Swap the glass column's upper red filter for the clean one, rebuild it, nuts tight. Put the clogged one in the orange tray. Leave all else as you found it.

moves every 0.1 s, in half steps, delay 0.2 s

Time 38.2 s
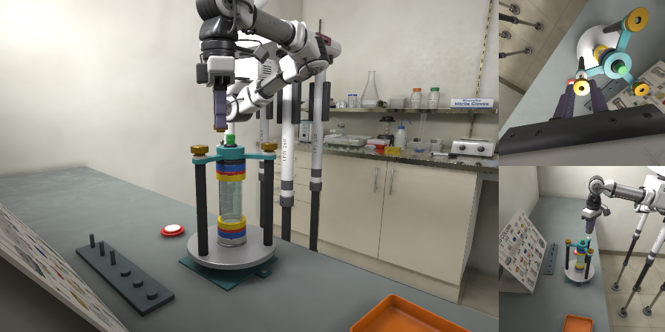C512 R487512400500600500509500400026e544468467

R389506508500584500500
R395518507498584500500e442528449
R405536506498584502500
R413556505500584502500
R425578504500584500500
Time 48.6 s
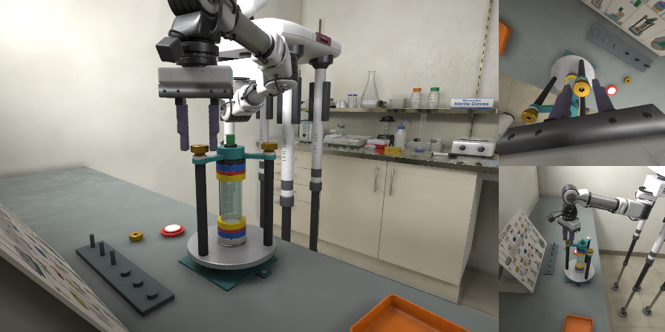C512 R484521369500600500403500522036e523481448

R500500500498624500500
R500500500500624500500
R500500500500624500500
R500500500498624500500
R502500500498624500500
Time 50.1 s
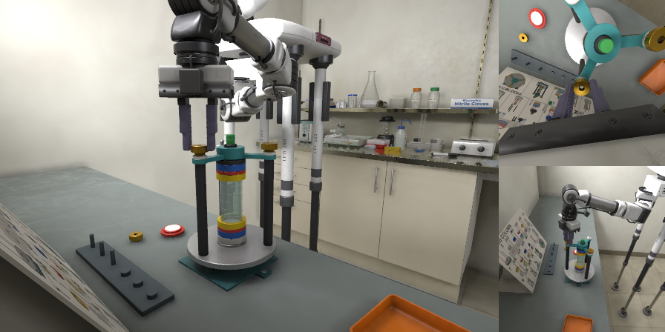C512 R484521369500600500600500491028e523484447

R500500500500450500500
R500500500500404500500
R500500500502380500500
R498500500502376500500
R498500500502374500500
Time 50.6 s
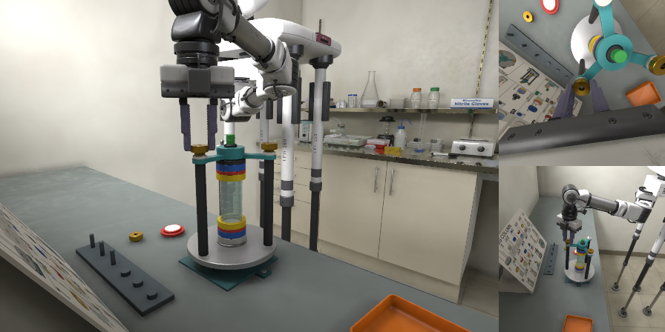C512 R484521369500600500589500545028e524484448

R498500500502374500500
R498500500502376500500e498500500
R498500500502376500500
R498500500502376500500
R496500498502374500500
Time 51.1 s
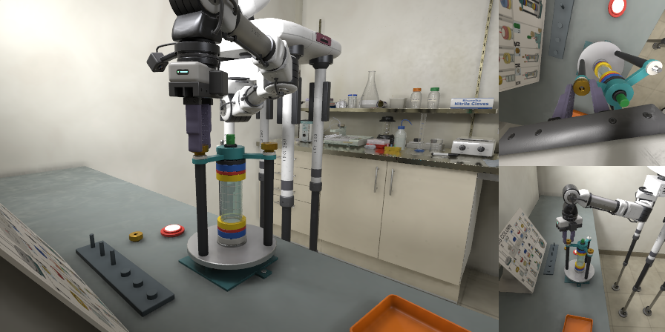C512 R485521369500600500499500600028e524483448

R496500498502374500500
R496500498502376500500
R498500498500376502500
R498500498500374502500
R498500498500374502500
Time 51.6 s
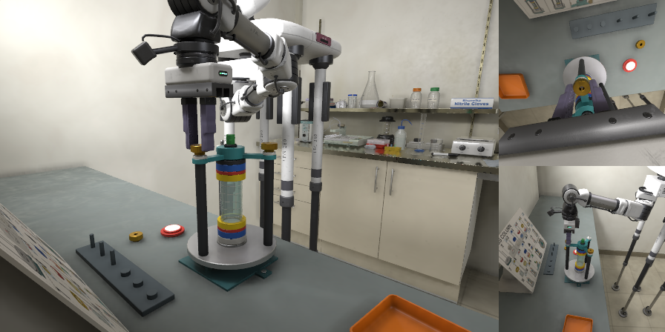C512 R484521370501600500410500543028e523481448

R498500496502376502500
R498500496502376502500
R498500496500374500500
R498500498500374500500e500496500
R498500498500374500500
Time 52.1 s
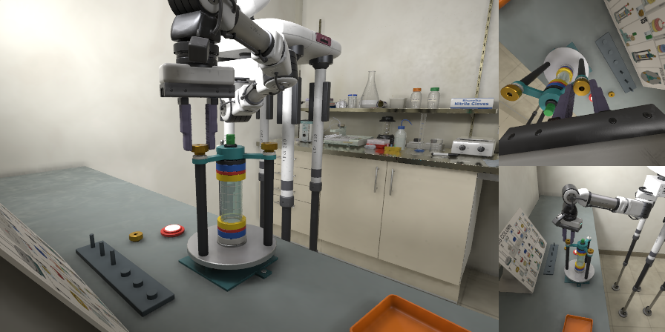C512 R484521370500600501422500437028e523479449

R500500498500376500500
R500500498500376500500
R500500498502374500500
R500500498502382500500
R500500498502424500500
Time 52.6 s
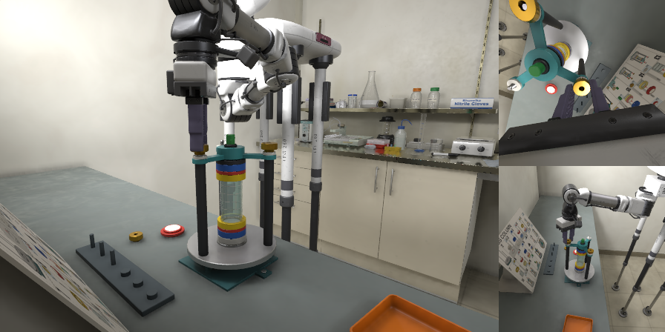C512 R484521369500600500523500403028e523477450

hold
hold
hold
R500500500500500500500
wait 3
R500500500500502500510
R500500500500510500508
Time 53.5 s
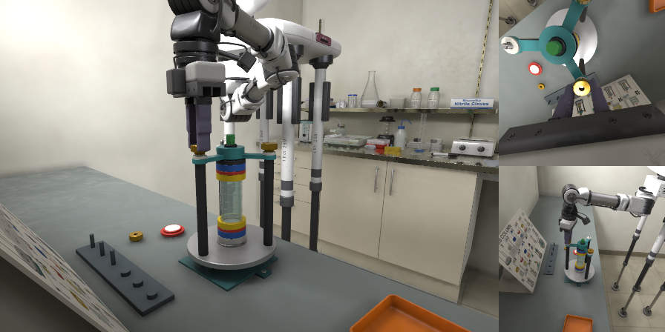C512 R484521369500600500554500416028e523476450

R500500500500552500500
R500500500500596500500
R498500500500620500500
R498500498500624500500
R500500500500624500500
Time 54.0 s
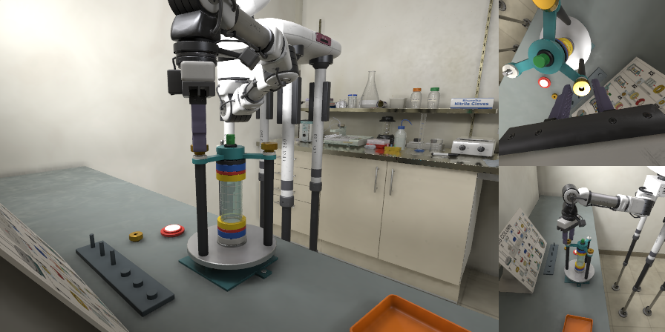C512 R484521369500600500500500400036e523477449

R502500500498624500500
R502500500498624500500
R500500500498624500500
R498500500500626500500
R500500500500626500500
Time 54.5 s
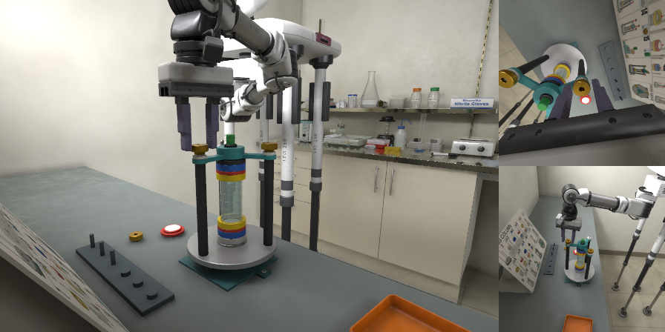C512 R484521369500600500410500456036e523479449

R502500500500624500500
R502500500498624500500
R500500500498624500500
R500500500500624500500
R498500500500624500500
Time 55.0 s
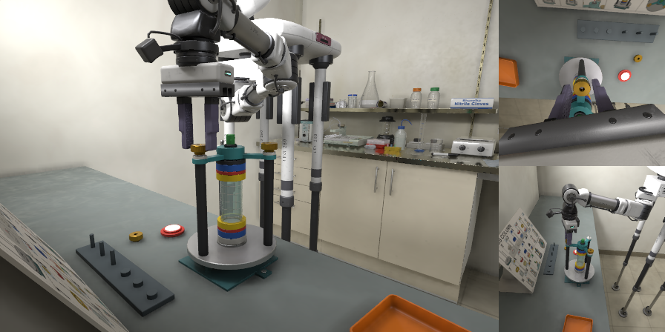C512 R484521369500600500421500561036e523481448

R500502500500626500500
R500500500500626500500
R502500500500624500500
R500500500498624500500
R500500500498624500500
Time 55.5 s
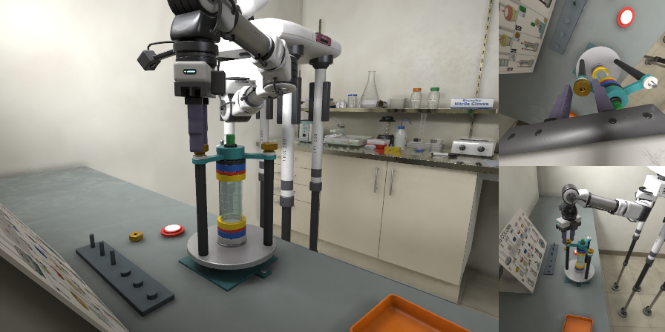C512 R484521369500600500520500598036e523483448

R500500500500624500500
R500500500500624500500
R500500500500626500500
R500500500500618500483
R500500500500576500500
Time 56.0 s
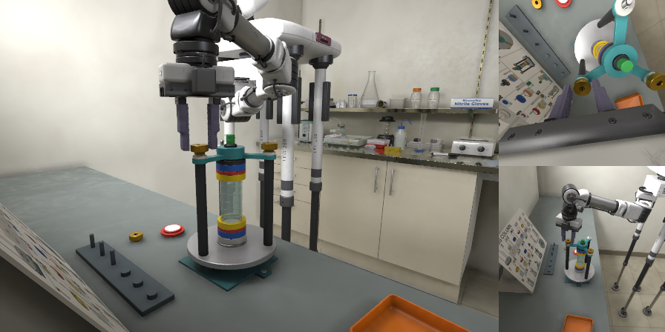C512 R484521369500600500597500525036e523484448

hold
R500500500
hold
hold
R500500500500492500500
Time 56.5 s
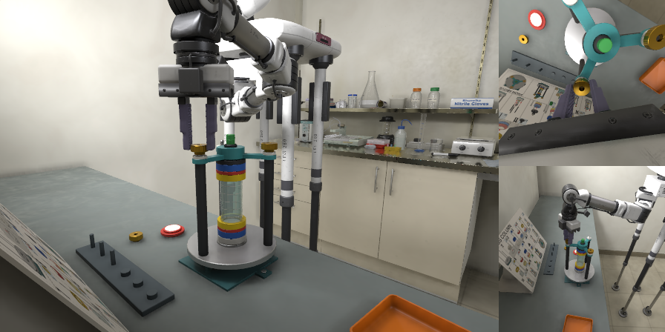C512 R484521369500600500600500491028e523484447

R500500500500450500500
R500500500500404500500
R500500500500380500500
R498500500500376500500
R498500500502376500500
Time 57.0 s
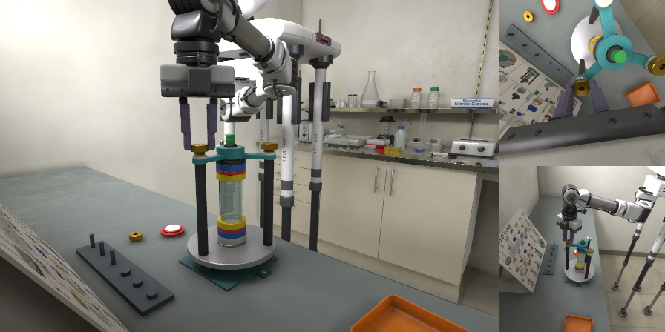C512 R484521369500600500589500546028e523483448

R498500500502376500500
R498500500502376500500
R498500500500374500500
R498500498502374500500
R498500498502376500500e496498500
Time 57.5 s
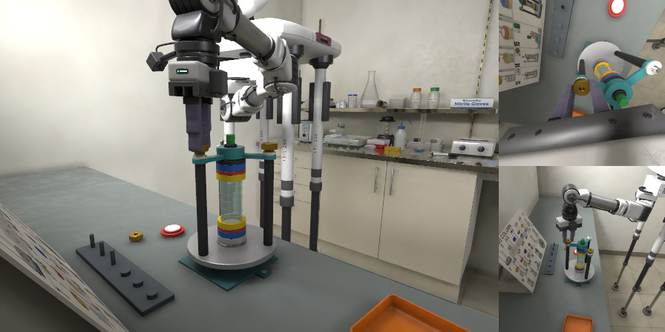C512 R485521369500600500498500600028e524482448

R498500498500376500500
R498500498500374500500
R498500498500374500500
R498500498500376500500
R498500498500376502500
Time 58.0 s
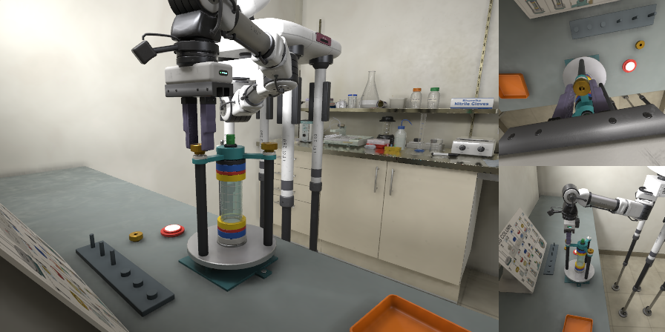C512 R484521370501600500409500542028e523481448

R498500498500374502500
R498500498502374500500
R498500498502376500500
R498500498500376500500e498498500
R498500498500374500500
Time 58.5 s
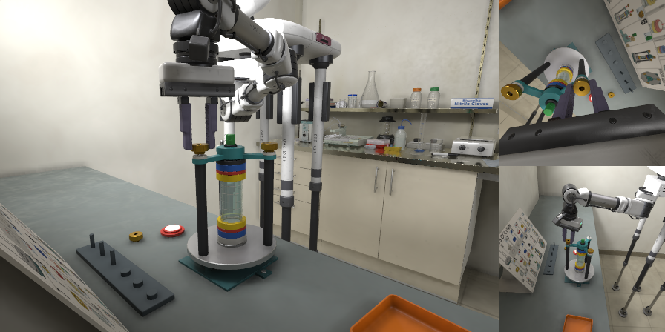C512 R484521369500600501422501437028e523478449

R500500498500374500500
R500500498500374500500
R500500498500376500500
R500500498502384500500
R498500498502424500500
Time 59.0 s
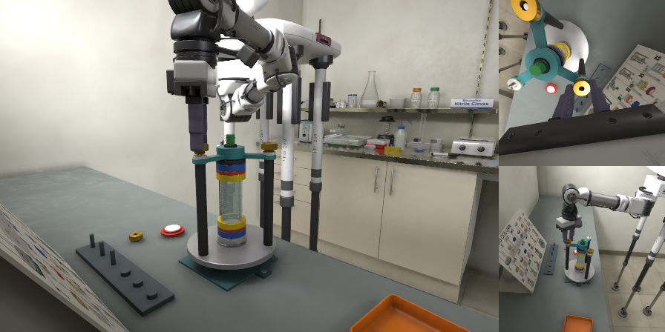C512 R484521369500600500523500403028e523476450

hold
R498500500500494500500
R500500500500500500500
hold
R500500500500502500510
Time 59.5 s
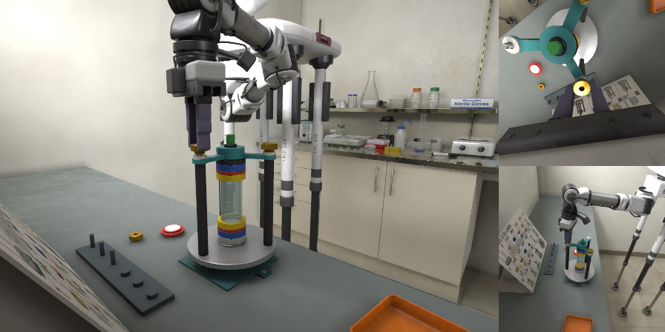C512 R484521369500600500554500416028e523475450

R498500500500502500508
R498500500500510500500
R500500500500552500500
R500500500500596500500
R500500498500620500500
R500500498500624500500
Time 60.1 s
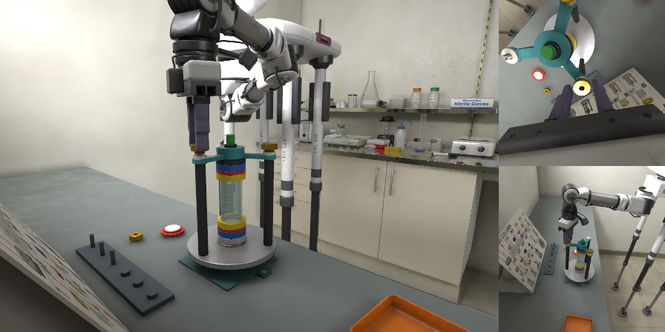C512 R484521369500600500522500402036e523476450

R500500500498624500500
R500500502498624502500
R502500500500624500500
R502500500500626500500
R498500500498626500500
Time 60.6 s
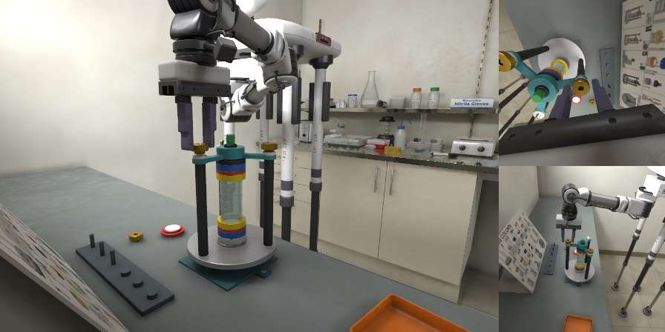C512 R484521369500600500422500437036e523479449

R500500500498624500500
R502500500500624500500
R500500500500624500500
R500500500498626500500
R500500500498626500500
